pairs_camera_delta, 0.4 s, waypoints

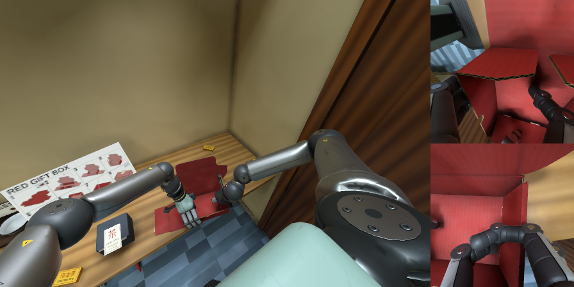R 23 287 781, -21 45 87, 90 -26 35, 20, tips 0 0 134, 23 -20 97, 0 38 149, -23 35 146. L -99 348 721, 37 79 49, -22 -43 87, 80, tips 0 52 144, 23 -46 147, 0 -46 147, -23 -46 146. Base. Camera 1550, 0 -75 -66

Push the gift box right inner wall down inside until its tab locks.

R: position x=+2 y=+1 z=+2 rotation rx=-0.2 ry=+0.0 rz=+0.1 grip=-16 thumb thumb_x=+0 thumb_y=+2 thumb_z=-1 index index_x=+0 index_y=+5 index_z=+6 middle middle_x=+0 middle_y=-6 middle_z=+0 ring ring_x=+0 ring_y=+0 ring_z=+1 | L: position x=+0 y=+9 z=+1 rotation rx=-2.1 ry=+0.2 rz=-0.1 grip=-1 thumb thumb_x=+0 thumb_y=+3 thumb_z=+0 index index_x=+0 index_y=+4 index_z=+0 middle middle_x=+0 middle_y=+5 middle_z=+0 ring ring_x=+0 ring_y=+5 ring_z=+0 | base forward=+0 left=+0 turn_left=+0.0
